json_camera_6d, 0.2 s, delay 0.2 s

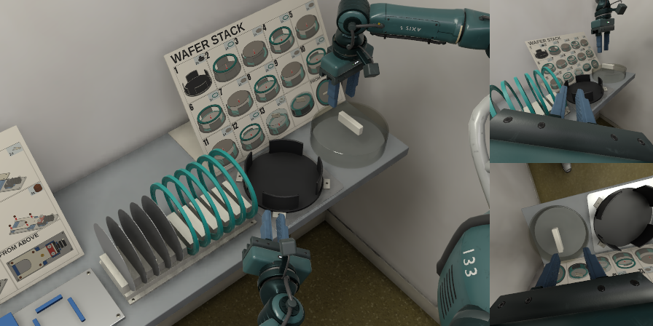R 213 -148 1310, 1 67 74, -78 47 -41, 44. L 53 105 1102, -2 -68 74, 93 26 27, 18. Base. Camera 1920, -2 -67 -74
{"right": {"position": [0.213, -0.148, 1.310], "rotation": [0.623, 0.576, -0.529, -0.782, 0.470, -0.410], "gripper": 0.044}, "left": {"position": [0.053, 0.105, 1.102], "rotation": [0.376, -0.688, -0.621, 0.926, 0.263, 0.270], "gripper": 0.018}, "base": [0.000, 0.000, 0.000]}

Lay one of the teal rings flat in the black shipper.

{"right": {"position": [0.213, -0.148, 1.310], "rotation": [0.623, 0.576, -0.529, -0.782, 0.469, -0.410], "gripper": 0.044}, "left": {"position": [0.052, 0.108, 1.129], "rotation": [0.188, -0.744, -0.641, 0.942, -0.049, 0.332], "gripper": 0.018}, "base": [0.000, 0.000, 0.000]}
